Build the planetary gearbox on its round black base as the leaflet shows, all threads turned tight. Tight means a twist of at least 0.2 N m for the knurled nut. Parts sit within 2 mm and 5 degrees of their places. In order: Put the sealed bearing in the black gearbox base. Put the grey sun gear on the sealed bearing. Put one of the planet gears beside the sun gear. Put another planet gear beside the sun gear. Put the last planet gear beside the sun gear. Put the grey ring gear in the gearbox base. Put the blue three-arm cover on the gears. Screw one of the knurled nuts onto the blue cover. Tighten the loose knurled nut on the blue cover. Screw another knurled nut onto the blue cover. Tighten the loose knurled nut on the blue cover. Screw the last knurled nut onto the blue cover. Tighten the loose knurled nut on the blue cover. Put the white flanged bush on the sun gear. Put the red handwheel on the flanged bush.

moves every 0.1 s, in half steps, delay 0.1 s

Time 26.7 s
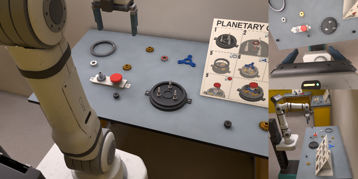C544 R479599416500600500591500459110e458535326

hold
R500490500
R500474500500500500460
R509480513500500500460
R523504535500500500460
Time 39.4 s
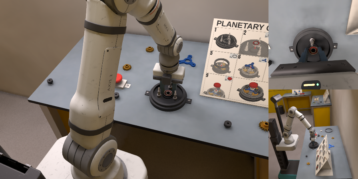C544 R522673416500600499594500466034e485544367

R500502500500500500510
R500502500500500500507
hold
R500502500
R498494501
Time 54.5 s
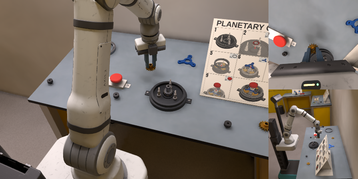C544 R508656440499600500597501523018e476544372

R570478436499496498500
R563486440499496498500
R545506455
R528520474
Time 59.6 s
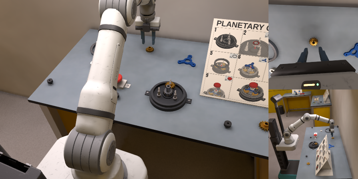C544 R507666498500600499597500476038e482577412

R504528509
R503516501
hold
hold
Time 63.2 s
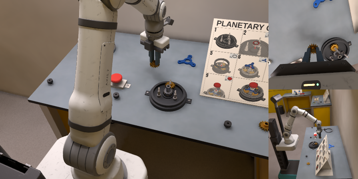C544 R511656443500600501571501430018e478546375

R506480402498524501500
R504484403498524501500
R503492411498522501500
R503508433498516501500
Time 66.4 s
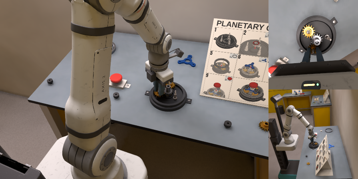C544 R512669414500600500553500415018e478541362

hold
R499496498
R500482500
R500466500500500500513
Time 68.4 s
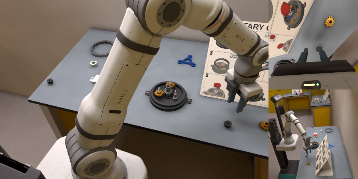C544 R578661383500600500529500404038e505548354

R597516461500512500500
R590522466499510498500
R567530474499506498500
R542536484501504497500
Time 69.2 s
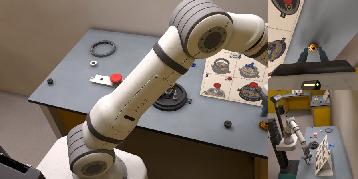C544 R602672373500600500521500402038e526562352

hold
hold
hold
R502510499
R501520497
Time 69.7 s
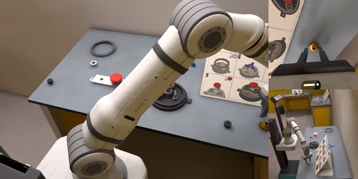C544 R602672373500600500521500402038e526562353

R501520497
R501514497
hold
R500502500
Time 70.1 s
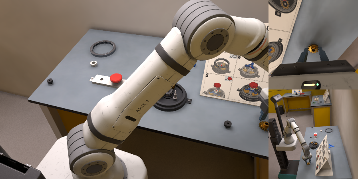C544 R602675372500600500521500402038e527564353

R500500500500500500470
hold
hold
hold
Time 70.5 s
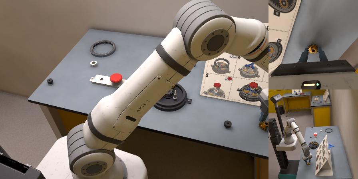C544 R602676372500600500521500402029e528564353

hold
hold
hold
hold
R497482502500502500500
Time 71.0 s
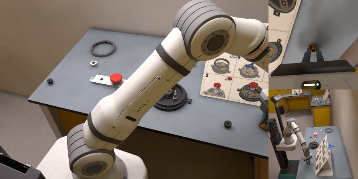C544 R602676372500600500521500402018e528564353

R489466505500504500500
R467458515500508500500
R443458526500512500500
R421462537500514500500
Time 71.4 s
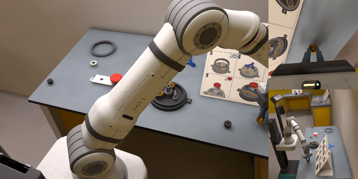C544 R597669375500600500516500401018e523560353

R408466543499516503500
R405472545499516503500
R406476547501516502500
R405476545501518502500
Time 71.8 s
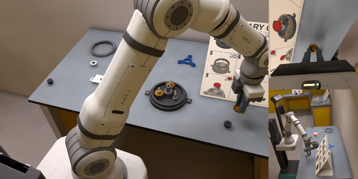C544 R577662384500600500505500400018e509550355

R405474545500518500500
R403474546500518500500
R403476546501518502500
R405476545501516502500
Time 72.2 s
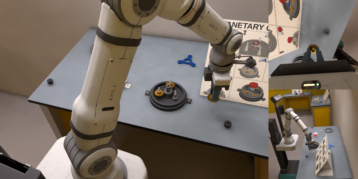C544 R556657395501600500491500400018e494543355

R406478547501516502500
R406482547501516502500
R411488543501516502500
R432506531501512502500
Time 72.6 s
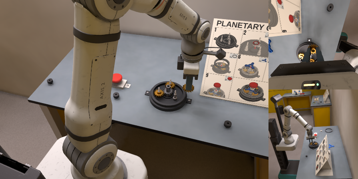C544 R536653405500600500479500402018e482539353

R456522520501506502500
R479524512
R493520504
hold
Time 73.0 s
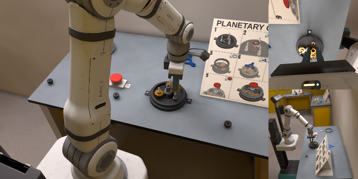C544 R527657409500600500474500403018e478539355

hold
hold
R500500500
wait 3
R500508500
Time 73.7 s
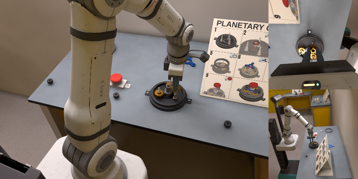C544 R527658409500600500474500403018e479539355

R500518500
R502522499
R501520497
R499518498500502500500
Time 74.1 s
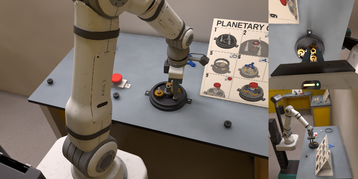C544 R528661409500600500474500403018e481540357

R500518500
R501516502
R500516500
R500516500
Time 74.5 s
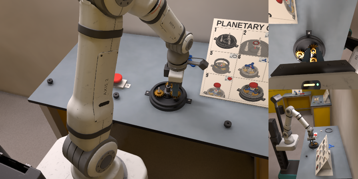C544 R528665409500600500474500404018e483541359

R500516500
R500512500
R500508500
hold
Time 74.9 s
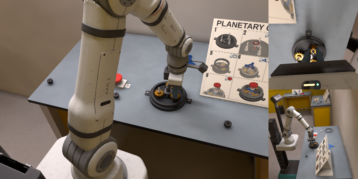C544 R528669409500600500474500404018e484542361

hold
R500502500500500500510
R500502500500500500507
hold
hold
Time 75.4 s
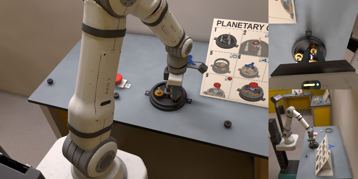C544 R528669409500600500474500404025e485542362

R500498500
R500484500
R500466500500500500511
R501448502
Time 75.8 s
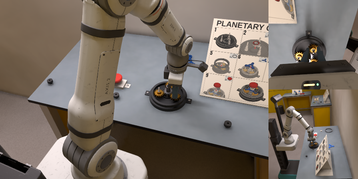C544 R528667409500600500474500404025e484542361

R500440510
R485458539
R467486568
R446504580
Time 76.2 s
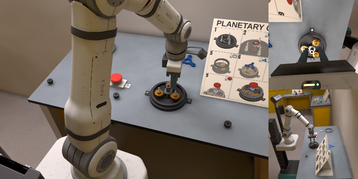C544 R525657414500600500474500404036e479540357

R430508579
R422506574
R422508574
R422508574
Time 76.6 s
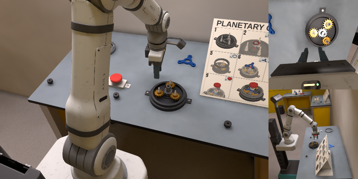C544 R510658431500600500474500404036e477542366

R419508574
R419508574
R421508573
R421508573
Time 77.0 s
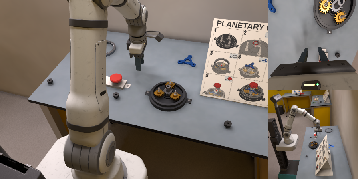C544 R493660448500600500474500404036e472545375

R419508574
R421508575
R422508574
R421508573
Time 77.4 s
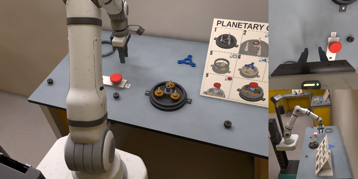C544 R476662464500600500474500404036e466550386

R421506573
R421508573
R421510573
R423514571
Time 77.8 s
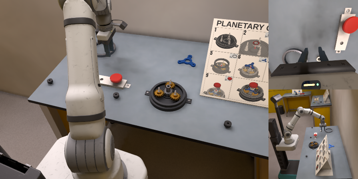C544 R458663480500600500474500404036e459558398

R428518568
R444528552
R463536535
R483532514
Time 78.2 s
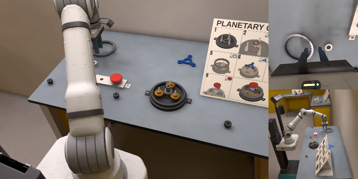C544 R445669494500600500474500404036e452569409

R495522503
R500510500
hold
hold
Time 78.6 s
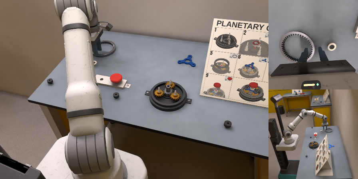C544 R443673495500600500474500404036e451573411

hold
hold
R502512499
R502524499
R501524502
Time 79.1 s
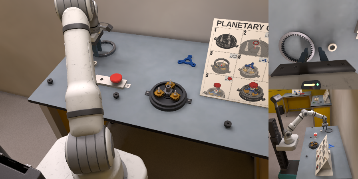C544 R443675495500600500474500404036e451573412

R501516502
R500508500
hold
hold
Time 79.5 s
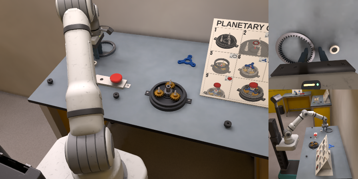C544 R444678495500600500474500404036e451575413

R500500500500500500464
hold
hold
hold
hold
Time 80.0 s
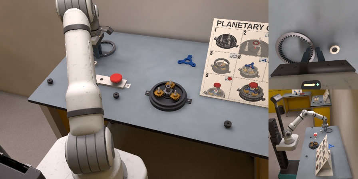C544 R444678495500600500474500404019e451575413

hold
hold
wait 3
R499484498
R502466496
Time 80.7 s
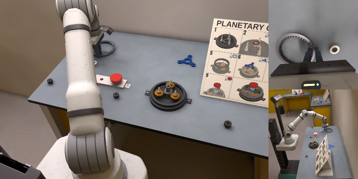C544 R444678495500600500473500404014e451575413

R514446485
R528434467
R544442446
R555458431
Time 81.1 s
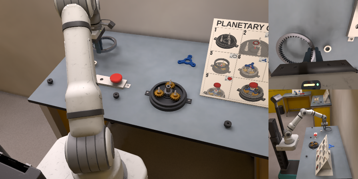C544 R448667490500600500474500404014e453568408

R561474423502502499500
R563482419
R563486419
R563488419500502500500
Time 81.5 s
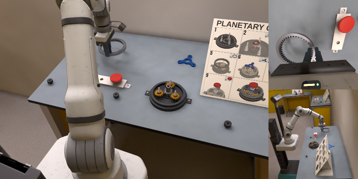C544 R461662473500600500473500404014e459556395

R563488419
R564488420
R564488420
R564490420
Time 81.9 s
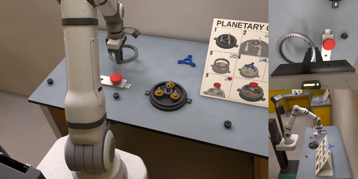C544 R475660455499600500472500404014e464547382

R563490419502502499500
R563488419
R564488420
R564488420
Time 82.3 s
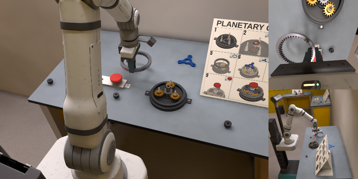C544 R489658437499600500471500404014e469542369

R566490419499502498500
R566490419
R564490420
R564492420
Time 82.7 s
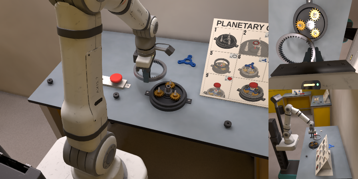C544 R503657419499600499470499405014e471538357

R564500423502502499500
R558510429
R540528452501500497500
R519540478
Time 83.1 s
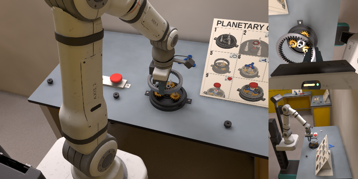C544 R515658403499600500469500405014e472537350

R507536496
R503522501
R500508500
hold
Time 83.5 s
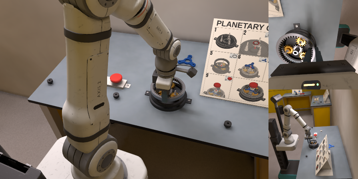C544 R517666401500600499469499405014e476538353

hold
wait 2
R500502500503504501500
R501506502503508501500
R501506502502506499500
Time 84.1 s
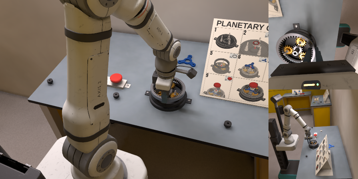C544 R517667401499600500467500405014e477538354

R498502501
R497504499
R500506500
R501508502
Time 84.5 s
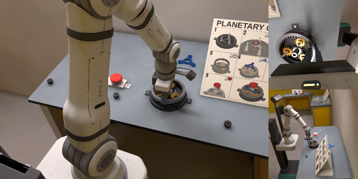C544 R517668401500600500466499406014e477539355

R500508500
R500508500
R500504500
R500502500
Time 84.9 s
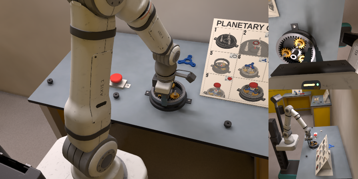C544 R517671401500600500466500406014e479539357

hold
hold
R500502500498500501510
hold
hold
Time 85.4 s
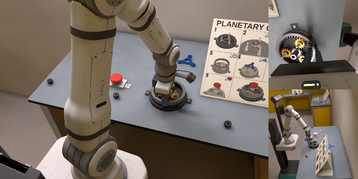C544 R517671401500600500466500406014e479540357

hold
R499490498
R500476500
R501458502
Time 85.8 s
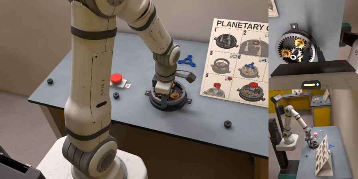C544 R517670401500600500466499406023e479539357

R503442505500502500500
R512444525500502500540
R530462562500502500540
R542482587500504500540
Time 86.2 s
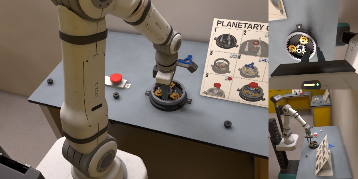C544 R518659404500600500465500406023e474538351

R545496595500504500540
R545502595500504500540
R546504597500504500540
R546506597500504500533
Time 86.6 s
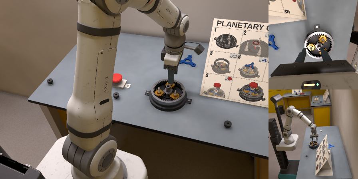C544 R528657423500600499462499407055e483543365

R545506595
R547506594502504499500
R547504594
R544506593503504501500
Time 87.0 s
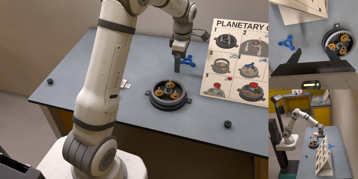C544 R538658445500600499460499408088e492552380

R544512593
R544522591502504499500
R540536584
R531548564502502499500
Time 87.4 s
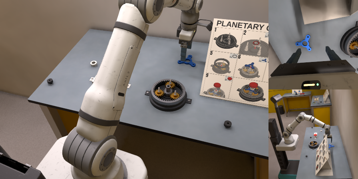C544 R548661465500600500457499410088e500566394

R519554538502502499500
R508546516502502499500
R501532504
R500518500
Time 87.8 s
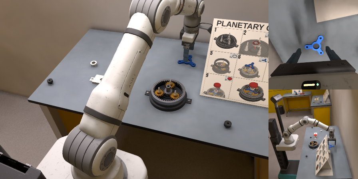C544 R553672475500600500456500410088e504579403

hold
hold
hold
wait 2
R502508499
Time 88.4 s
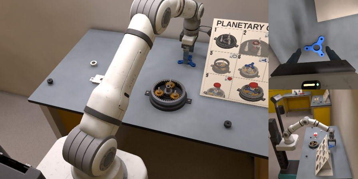C544 R553674475500600500456500410088e505579403

R502516499
R502518499
R502514499500498500500
hold
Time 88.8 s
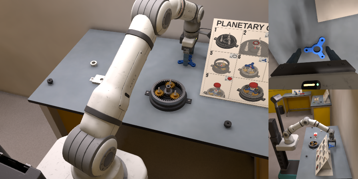C544 R553677475500600500456500410088e505581404

hold
R500498500500500500467
hold
hold
hold
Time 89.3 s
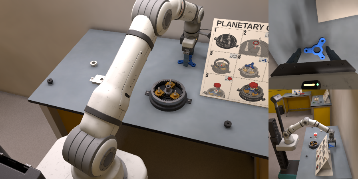C544 R553678475500600500457500410084e505581404

hold
hold
hold
hold
R500484500
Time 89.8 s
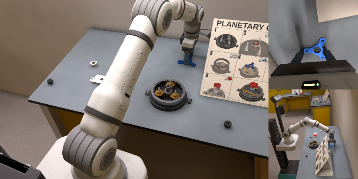C544 R553678475500600500457500410067e505581404

R498466497
R490446482500498500500
R481440465
R469442444500496500500
